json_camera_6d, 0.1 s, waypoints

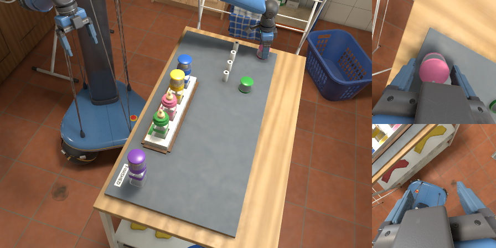R -370 -277 1229, 16 76 63, -71 53 -46, 94. L 365 -347 1626, 7 60 80, -3 80 -60, 76. Base. Camera 1950, 7 -60 -80
{"right": {"position": [-0.370, -0.277, 1.229], "rotation": [0.682, 0.376, -0.628, -0.714, 0.527, -0.461], "gripper": 0.094}, "left": {"position": [0.365, -0.347, 1.626], "rotation": [0.997, -0.022, -0.072, -0.026, 0.801, -0.598], "gripper": 0.076}, "base": [0.000, 0.000, 0.000]}

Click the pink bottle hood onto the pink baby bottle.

{"right": {"position": [-0.371, -0.277, 1.229], "rotation": [0.679, 0.379, -0.628, -0.717, 0.527, -0.457], "gripper": 0.094}, "left": {"position": [0.365, -0.347, 1.625], "rotation": [0.997, -0.032, -0.069, -0.016, 0.797, -0.604], "gripper": 0.076}, "base": [0.000, 0.000, 0.000]}
